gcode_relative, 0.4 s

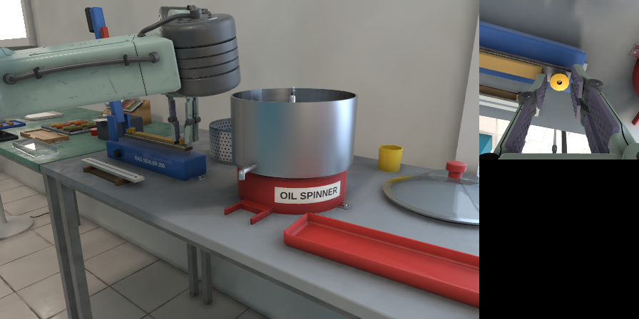R 699 49 862, 0 0 -100, 25 -97 0, 31. Base. Camera 146 -601 1048, 73 63 -29, 65 -76 -2

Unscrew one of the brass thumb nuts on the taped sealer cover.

G91 G1 X0.6 Y0.1 Z0.0 A0.0 B0.0 C-48.7 S31.3
